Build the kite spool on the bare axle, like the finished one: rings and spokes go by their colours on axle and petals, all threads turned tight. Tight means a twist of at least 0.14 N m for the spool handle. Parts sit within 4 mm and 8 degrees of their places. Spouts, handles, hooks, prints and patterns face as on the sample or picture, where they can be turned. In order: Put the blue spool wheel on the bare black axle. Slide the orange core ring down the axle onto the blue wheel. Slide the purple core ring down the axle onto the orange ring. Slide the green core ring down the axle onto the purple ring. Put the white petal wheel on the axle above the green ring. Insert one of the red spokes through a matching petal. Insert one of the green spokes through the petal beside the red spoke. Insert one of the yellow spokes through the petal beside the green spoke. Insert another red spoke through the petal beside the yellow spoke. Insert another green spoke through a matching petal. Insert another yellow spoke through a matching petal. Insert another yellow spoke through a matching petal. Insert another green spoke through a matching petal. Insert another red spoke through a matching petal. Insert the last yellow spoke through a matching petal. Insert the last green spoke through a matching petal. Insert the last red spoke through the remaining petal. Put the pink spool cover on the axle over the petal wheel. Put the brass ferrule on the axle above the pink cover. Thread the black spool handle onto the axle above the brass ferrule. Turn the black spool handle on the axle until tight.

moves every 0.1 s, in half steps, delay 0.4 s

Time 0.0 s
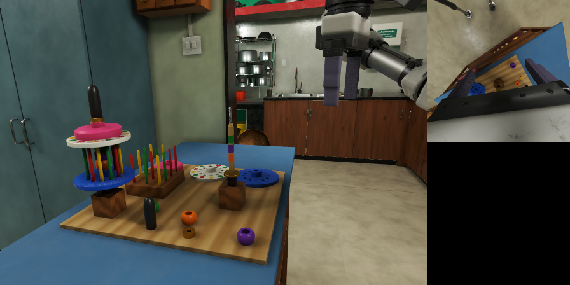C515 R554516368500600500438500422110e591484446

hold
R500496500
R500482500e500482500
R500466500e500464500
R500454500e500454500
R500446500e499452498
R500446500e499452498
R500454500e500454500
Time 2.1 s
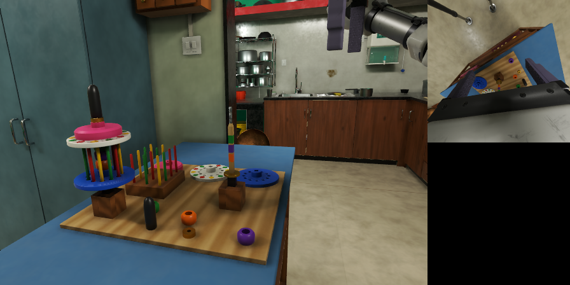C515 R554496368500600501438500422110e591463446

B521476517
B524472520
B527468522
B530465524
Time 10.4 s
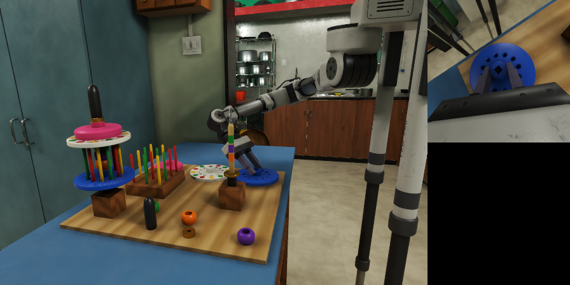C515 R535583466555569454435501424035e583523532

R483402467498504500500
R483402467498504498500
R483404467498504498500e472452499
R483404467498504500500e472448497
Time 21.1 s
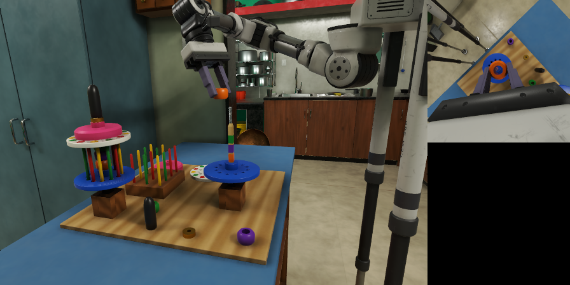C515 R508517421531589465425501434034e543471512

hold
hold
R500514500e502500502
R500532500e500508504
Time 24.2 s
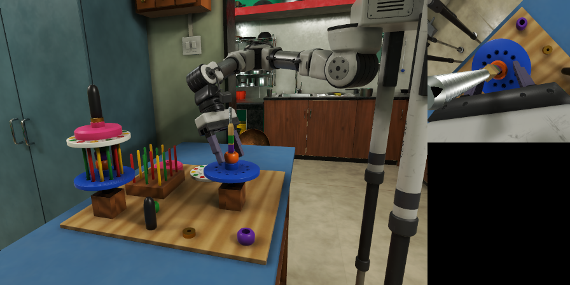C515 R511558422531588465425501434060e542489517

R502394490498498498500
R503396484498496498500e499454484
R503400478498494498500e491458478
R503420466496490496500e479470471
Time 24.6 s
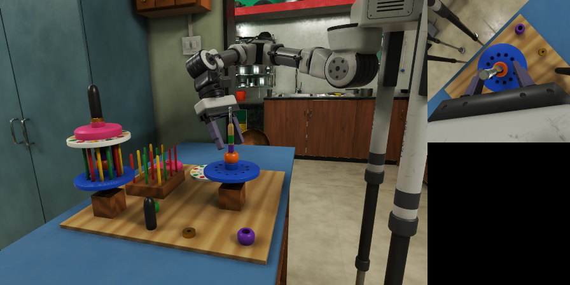C515 R511542422531589466425501434060e544482517

R506452452494486494500
R506492436494484494500
R507528424492480492500
R509554420492480490500
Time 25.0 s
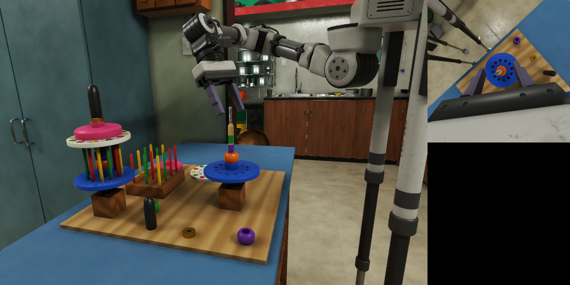C515 R511521418534587465428501431060e542474512

R509570424492480492500
R508582434494482494500e446548450
R506592446496486496500e455552456
R503598458496490496500e463558461
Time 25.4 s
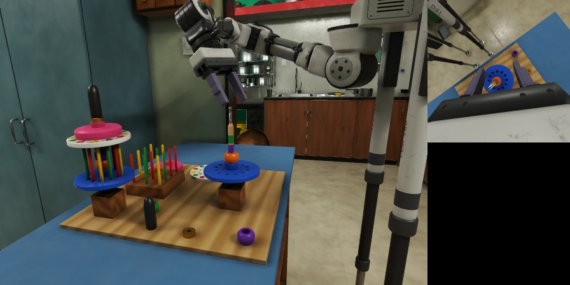C515 R513525402544583467439501421060e529479502

R503600464496492496500e469558463
R503600466498492496500e473554463
R503602468498490498500
R503600470498492498500
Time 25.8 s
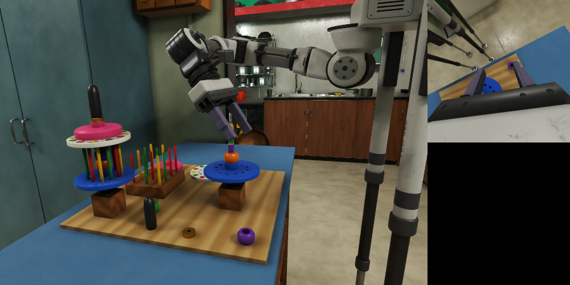C515 R514542391551580470447501415060e518490491

R503598474498494498500
R503586480498496498500
R502564488
R500536496500498500500
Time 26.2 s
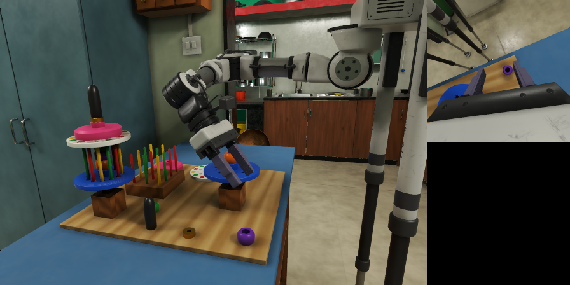C515 R515564384556578472454501411060e513503483

R500514500
hold
hold
hold
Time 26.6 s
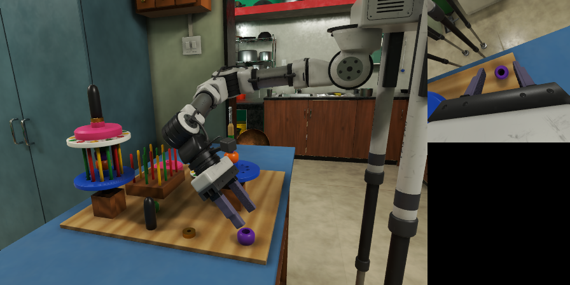C515 R516580380558577473456501410060e511512479

R500518500
R500534500
R500540500
R500534500500500500460
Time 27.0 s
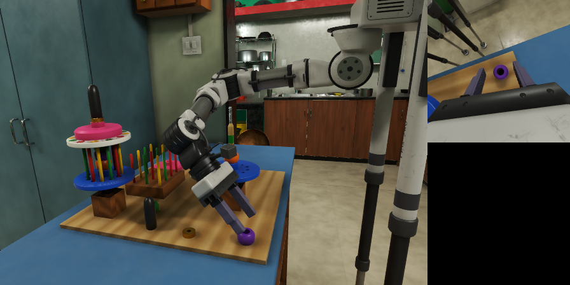C515 R516581380558577473457501410060e511513479

R500522500500500502460
R500510500500500502460
hold
R500500500500500500460
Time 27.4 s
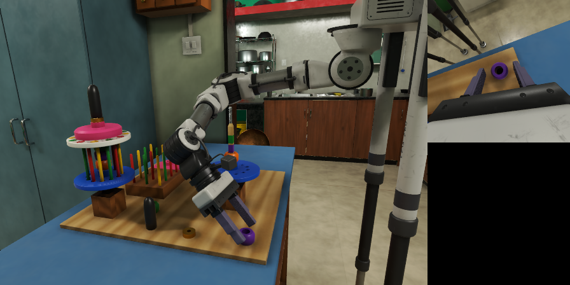C515 R516589380558577473457501410060e512517477

R500498500500500500461
hold
hold
hold
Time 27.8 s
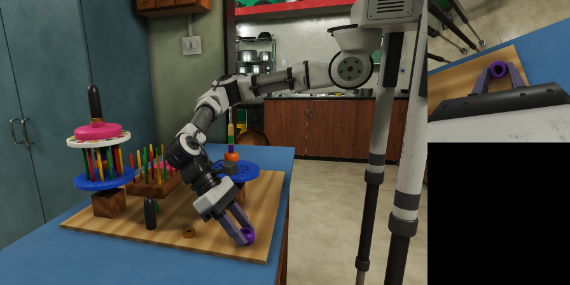C515 R516590380558577474457501410037e512517477

R500482500
R500460500
R498434502e498456508
R498412506
R500402514
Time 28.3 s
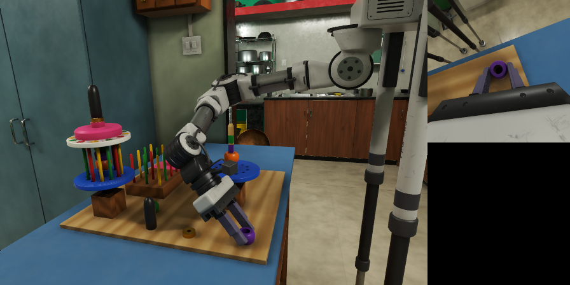C515 R516589380558577474457501410036e512516478

R499402524
R497402534
R497404540
R495406542
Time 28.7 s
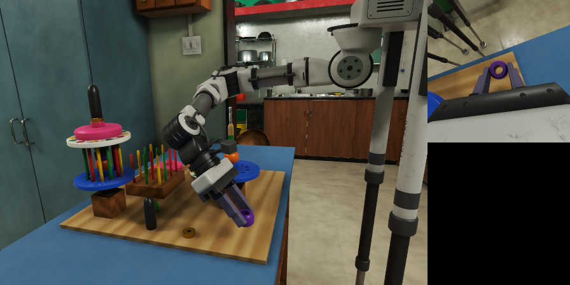C515 R516574381557578473457501410036e512506481

R495406542e523450533
R497406542e525448531
R496408544e527452531
R494410548
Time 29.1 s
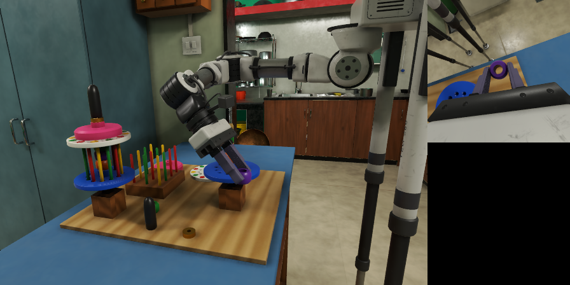C515 R514550390557578473457501410036e516496489

R494414554
R494422564
R494436572
R491462576e541484541
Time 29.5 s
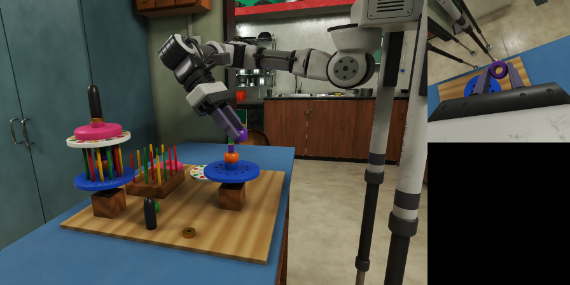C515 R513532398557578473456501410036e522485496

R492490572
R494512552
R497522530
R500518514
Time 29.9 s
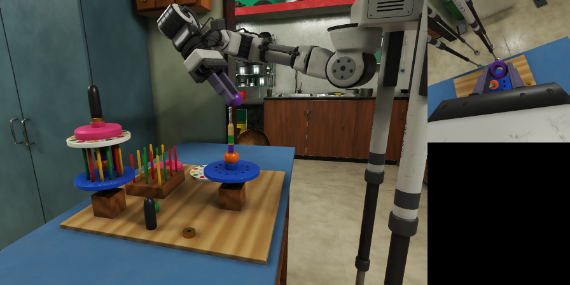C515 R512517412557577473456501410036e530481504

hold
hold
hold
R500516500
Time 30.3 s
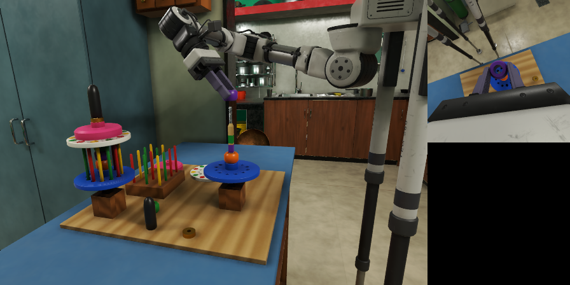C515 R511519422558577473456501410036e533483508

R500534500
R500554500
R500566498e500524506
R500568500e500526506
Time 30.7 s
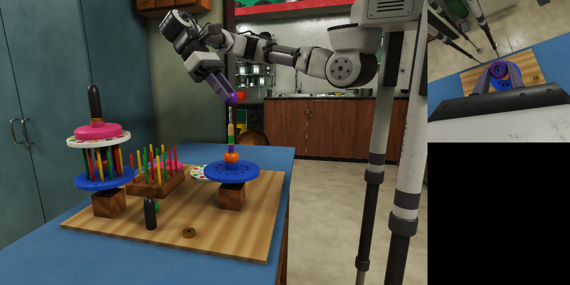C515 R511522422558577473457501410036e533484509

R500564500
R498574500
R498582500
R500568500
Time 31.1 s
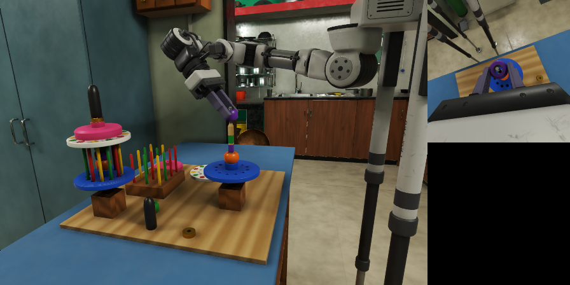C515 R511534422558577473457501410036e533489510

R500546500
R502522500
R500506500
hold
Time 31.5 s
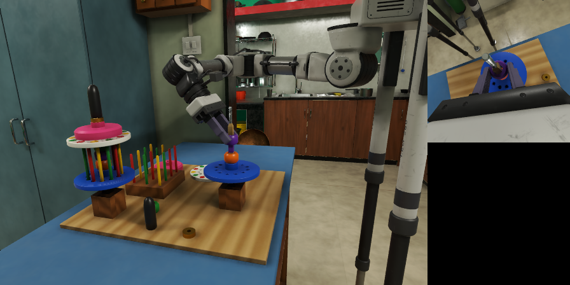C515 R511550422558577473457501410036e532498510

R500500500
R500500500500500500523
hold
hold
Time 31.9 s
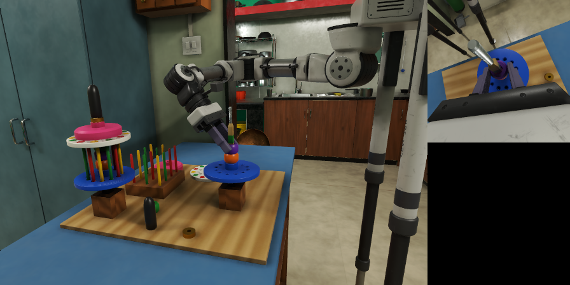C515 R511552422558577473457501410036e532500510

hold
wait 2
R500496500
R500480500e500482500
R498456500500502500500
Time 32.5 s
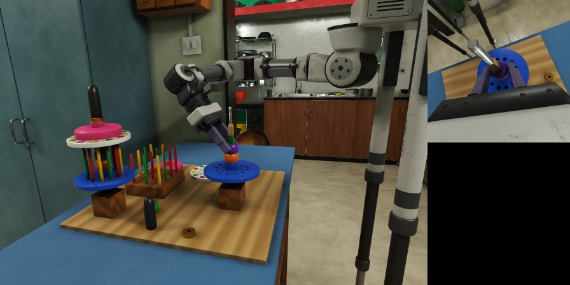C515 R511552422558577473457501410055e532500510

R496426498500504500500
R494404498500508500500
R490396498500512500500e510444498
R486400498500518500500
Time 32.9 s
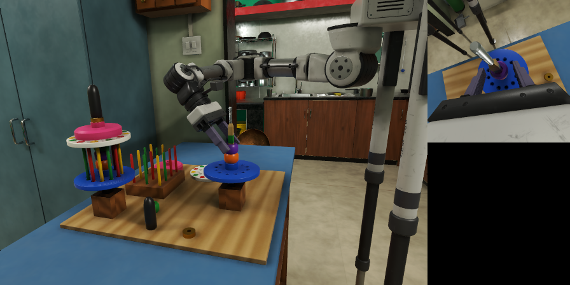C515 R511549422558577473457501410059e532497510

R480420495500524498500
R474444493500528498500
R468468493500532500500
R466484493500536500500
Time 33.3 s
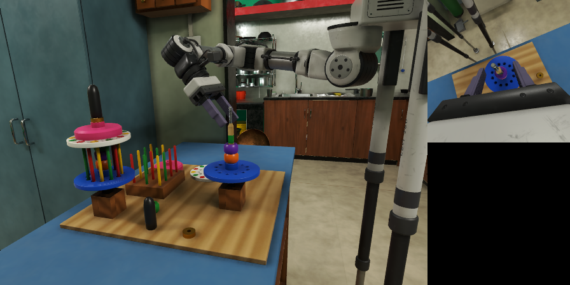C515 R508526422554578468448501415059e535486510

R466494493498538500500e520488513
R464502493498540500500e520488513
R464512493500540500500
R464518493500538500500
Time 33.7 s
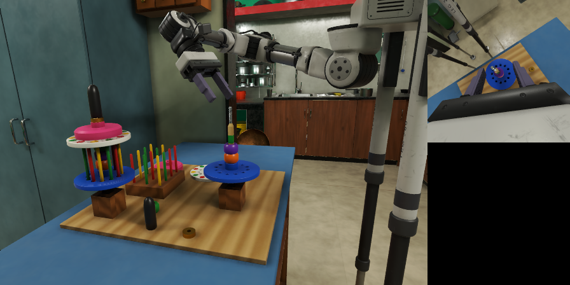C515 R503518420547578458432501427059e537481511

R464526495500538500500
R464534497500538500500
R466540495500538502500
R464546495500538502500
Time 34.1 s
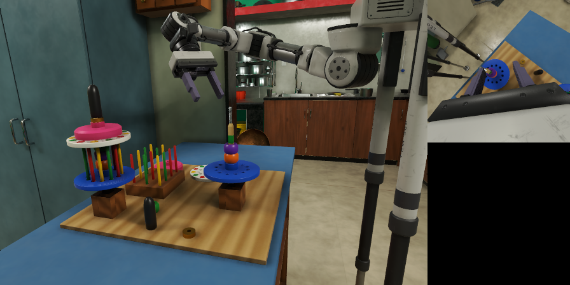C515 R495519419533577446414501450059e541479514

R464550495500538500500
R464552497500538500500
R464552499500538500500e506488500
R464550499500538502500
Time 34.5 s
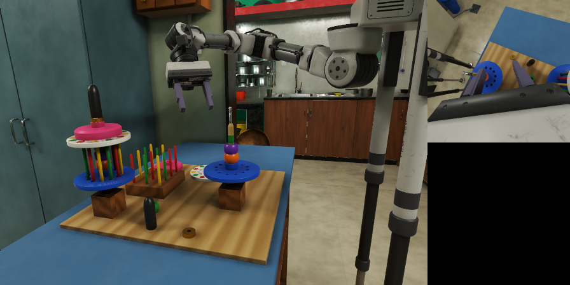C515 R488527418516578439403501476059e544480516

R464550499500538502500
R464550499500538500500
R464552499500538500500
R464550499500538500500e485472477
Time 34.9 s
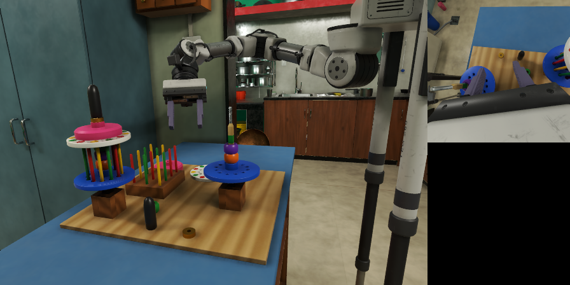C515 R479540417496577437400500507059e545478517

R464550499500538500500e479478475
R464552501502540502500e475478471
R466550501502538502500e471472461
R468548501500536500500e466468451
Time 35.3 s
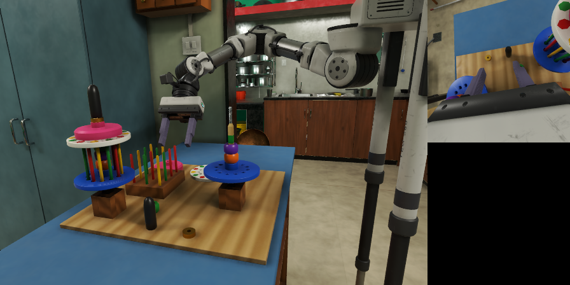C515 R471551417478577440406501535059e543473513

R470548501500536498500e467494467
R470546501500534500500e474552501
R468552503500534500500e479600523
R466558505500536502500e481620523
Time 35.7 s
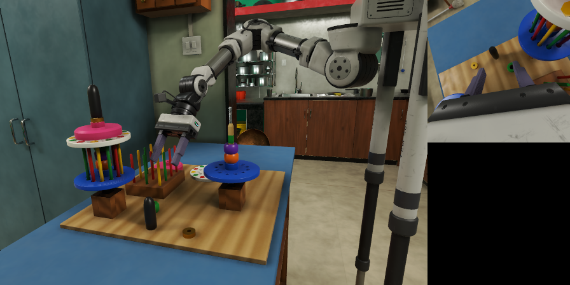C515 R464562417462577449420500559059e537469505

R474558503500528502500e486600514
R486550500500518502500e488570502
R494534502e494540500
R498514502
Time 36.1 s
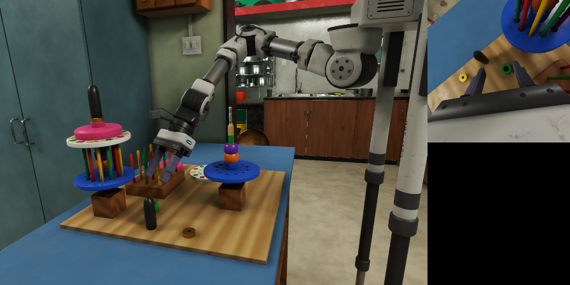C515 R458573417451577460437500578059e531486507

hold
hold
R500502498
R500510498
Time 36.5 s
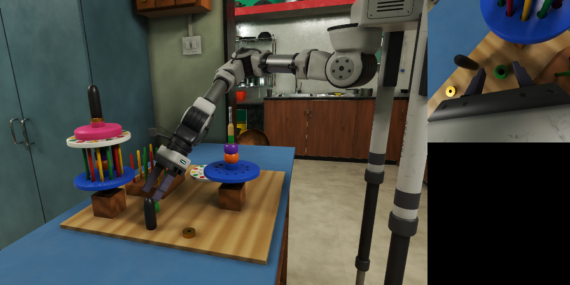C515 R456581417447577464443499582059e530496507

R500518500
R500530500
R500536500
R500530500
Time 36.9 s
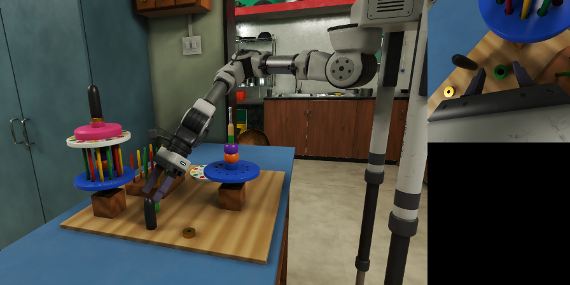C515 R456582416447577464443499582059e530497507

R500520500500500500460
R500510500500500500460
R500506500500500500460
R500502500500500500460
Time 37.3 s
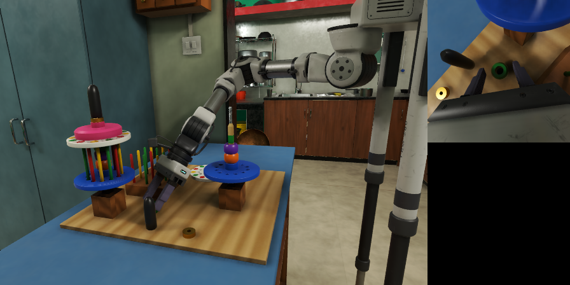C515 R456589416447577464443499582059e529503507

R500500500500500500460
R500498502500500500490
R500500502500500500490
R500500500500500500490
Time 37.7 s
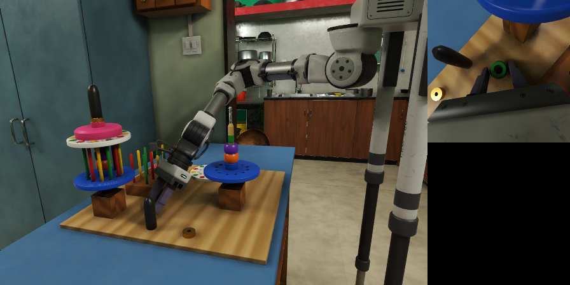C515 R456590416447577464443499582037e529504507

hold
hold
hold
hold
hold
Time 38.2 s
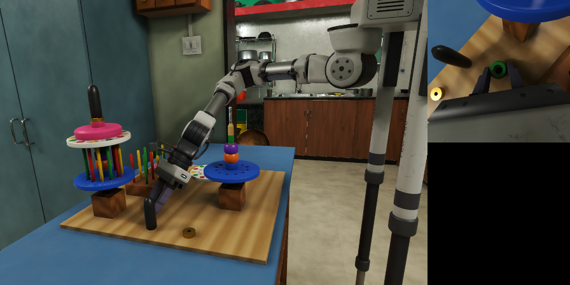C515 R456590416447577464443499582036e529504507

R502480500e500474500
R506456500500498500500
R520430501500492500500
R532412503500484500500
R544404504500478500500
R552404504500476498500e546396512
R554404504500474498500e557430526
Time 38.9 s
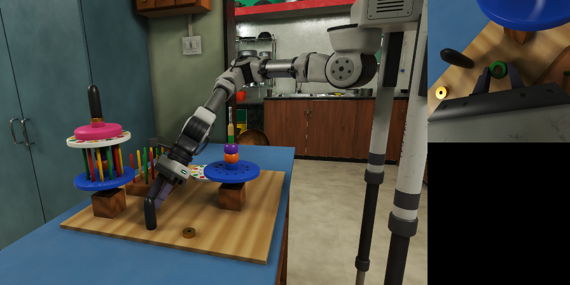C515 R458581417448577463441499581036e531496508

R556404504500472500500e565472540
R558404504498470500500e566510550
R558404504498470500500e564514546
R556404504500470500500e555508534
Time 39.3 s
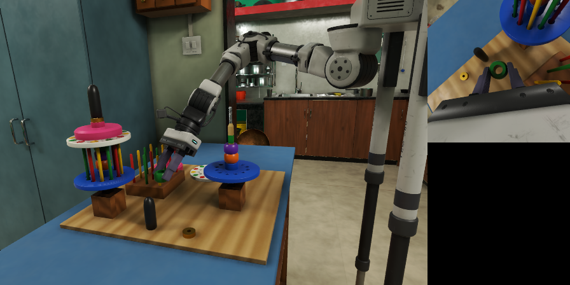C515 R466563418454577456430499572036e540476512

R558406502500470498500
R562408504498470498500
R566410506498468500500
R572422506500466500500
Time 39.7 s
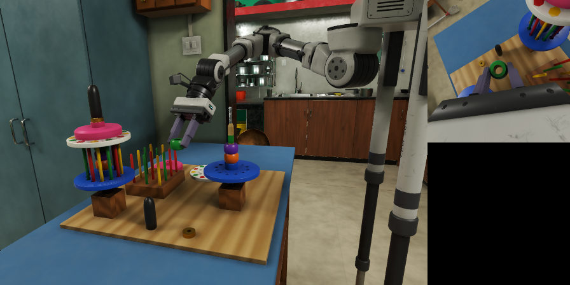C515 R478542419464577447417499556036e554476521

R576438507500464498500
R574464507498462498500
R568490508498466498500
R550512506500474500500
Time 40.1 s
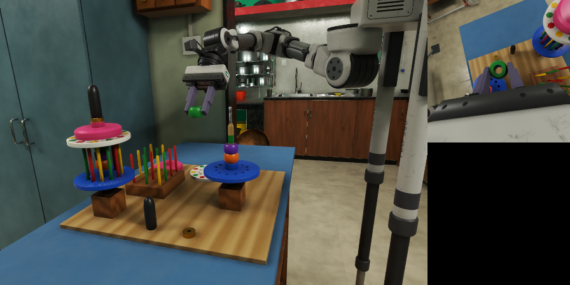C515 R492522420477577441407499536036e563479526

R532520503500484500500
R516516501500492498500
hold
hold
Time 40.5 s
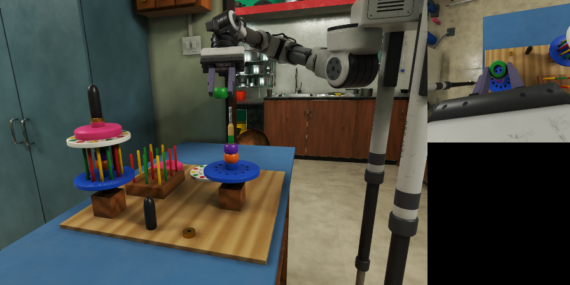C515 R507516422492577437401500512036e567487529

hold
R498514500
R498530500
R500546500
